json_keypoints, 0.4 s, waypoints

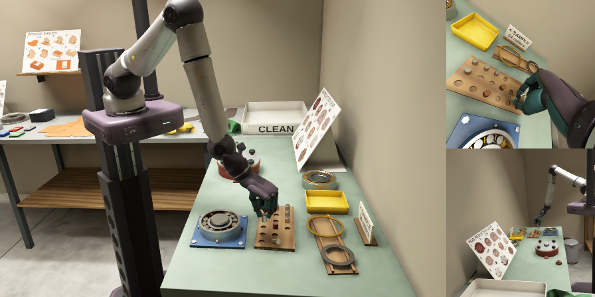R 529 172 930, 0 0 -100, 83 56 0, 3, tips 15 33 124, 16 58 126, 7 43 70, -10 40 62, -21 40 56. Base. Camera 1113 -409 1461, -74 56 -37, 62 78 -6
{"arm": {"points": [528.9, 172.2, 1050.0, 519.7, 165.4, 930.0, 539.0, 178.4, 930.1], "thumb": [15.3, 32.6, 124.0], "index": [16.3, 58.3, 125.6], "middle": [6.6, 43.3, 70.3], "ring": [-9.6, 40.4, 61.9], "little": [-20.7, 39.5, 55.7]}, "base": [0.0, 0.0, 0.000]}

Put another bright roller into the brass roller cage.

{"arm": {"points": [466.2, 78.5, 1054.8, 458.6, 71.2, 934.8, 473.3, 84.8, 934.7], "thumb": [16.3, 44.6, 120.4], "index": [18.0, 46.2, 121.6], "middle": [6.7, 43.4, 65.4], "ring": [-9.5, 41.3, 57.1], "little": [-21.1, 40.6, 52.4]}, "base": [0.1, 0.0, 0.000]}
